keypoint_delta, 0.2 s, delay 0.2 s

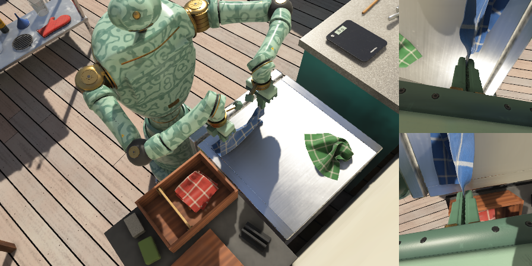R -17 1011 532, 11 99 -4, 69 -11 -71, 3. L 136 1011 666, 7 99 -8, -67 11 73, 3. Base. Camera 1177, -9 87 48, 99 10 0

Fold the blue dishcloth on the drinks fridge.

R480458528500500490503497481 L484458522503499496508496488 B500500500
